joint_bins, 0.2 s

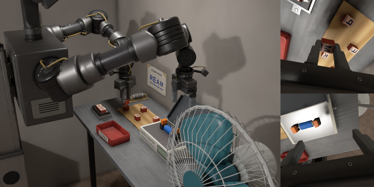R joints 120 31 -121 97 -72 23 153, 550 -273 244, 0 0 -100, 0 -100 0, 110. L joints 99 21 -112 108 -69 2 104, 488 153 103, 1 0 -100, 95 32 1, 29. Torso joints 738. Camera -129 -1255 816, 41 82 -40, 90 -44 0

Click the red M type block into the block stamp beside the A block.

128 128 128 128 128 128 127 255 134 152 125 165 126 120 119 0 128
